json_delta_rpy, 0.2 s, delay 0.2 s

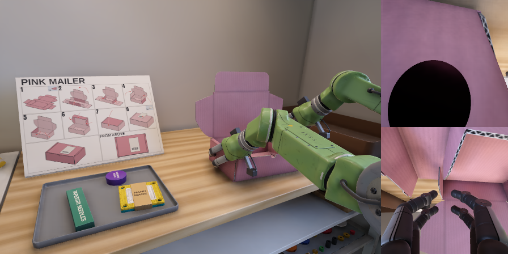R 563 -109 103, 71 3 -71, -4 100 1, 25, tips 18 -21 147, 18 21 146, -18 21 147, -18 -21 146. L 596 129 32, 76 2 -65, -2 100 0, 10, tips 19 17 145, 18 -9 143, -18 -9 145, -18 13 145. Base. Camera 15 547 353, 84 -45 -29, -46 -89 3

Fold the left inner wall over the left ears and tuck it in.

{"left": {"position": {"x": 0.2, "y": 0.0, "z": 0.5}, "grip": 0.07}}
